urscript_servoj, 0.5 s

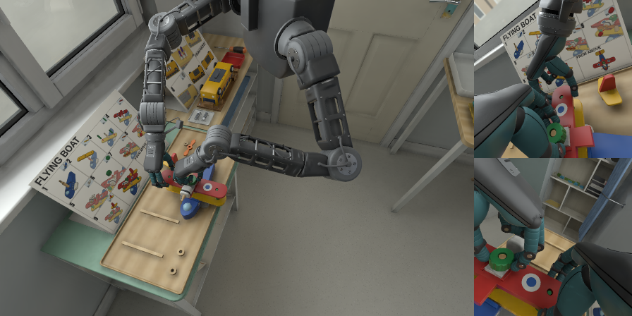R joints 79 -5 -100 63 77 -39 30, 533 233 106, -14 13 -98, 67 74 0, 47, tips 15 14 124, 24 76 125, 6 76 126, -10 43 56. L joints -1 52 -5 126 47 -71 13, 463 293 130, 0 0 -100, -95 33 0, 29, tips 15 -25 124, 24 -69 126, 6 -69 126, -10 -40 66. Torso joints 268. Base. Camera 500 781 867, -23 -55 -81, -91 42 -3
servoj([1.3823, -0.0884, -1.7465, 1.1000, 1.3444, -0.6780, 0.5155]) # right
rq_move(129) # right
set_thumb([0.015, 0.014, 0.124]) # right
set_index([0.024, 0.076, 0.125]) # right
set_middle([0.006, 0.076, 0.126]) # right
set_ring([-0.010, 0.043, 0.056]) # right
servoj([-0.0153, 0.9118, -0.0892, 2.1989, 0.8230, -1.2359, 0.2322]) # left
rq_move(177) # left
set_thumb([0.015, -0.025, 0.124]) # left
set_index([0.024, -0.069, 0.126]) # left
set_middle([0.006, -0.069, 0.126]) # left
set_ring([-0.010, -0.040, 0.066]) # left
set_torso([0.268])
set_base([0.000, 0.000, 0.0000])

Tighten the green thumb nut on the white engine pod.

servoj([1.3818, -0.0875, -1.7471, 1.1007, 1.3439, -0.6771, 0.5149]) # right
rq_move(170) # right
set_thumb([0.016, 0.028, 0.122]) # right
set_index([0.023, 0.069, 0.124]) # right
set_middle([0.006, 0.069, 0.124]) # right
servoj([0.1919, 0.9697, -0.2003, 1.9385, 1.4244, -1.2985, -0.6978]) # left
rq_move(224) # left
set_thumb([0.016, -0.041, 0.120]) # left
set_index([0.023, -0.063, 0.123]) # left
set_middle([0.006, -0.063, 0.122]) # left
set_ring([-0.010, -0.040, 0.062]) # left
set_base([0.000, 0.000, 0.0004])
